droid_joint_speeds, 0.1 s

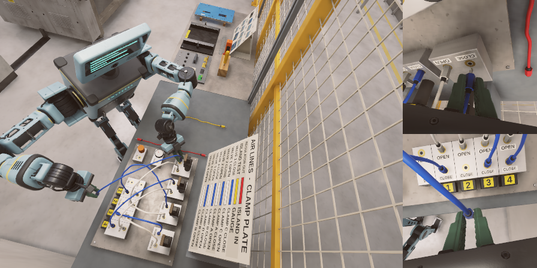R joints 145 74 -100 105 100 -86 -3, 505 -401 159, 23 15 -96, 56 -83 1, 15. L joints 132 11 -102 87 68 -70 77, 634 -7 96, 57 -6 -82, 10 100 0, 15. Torso joints 357. Base. Camera 920 -322 1062, -27 45 -85, 75 65 11

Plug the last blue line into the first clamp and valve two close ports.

[0.00, 0.00, 0.00, 0.00, 0.00, 0.00, 0.00, 1.00, -0.02, -0.06, 0.00, -0.05, -0.02, -0.01, 0.02, 1.00, 0.000, 0.000, 0.000, 0.00]
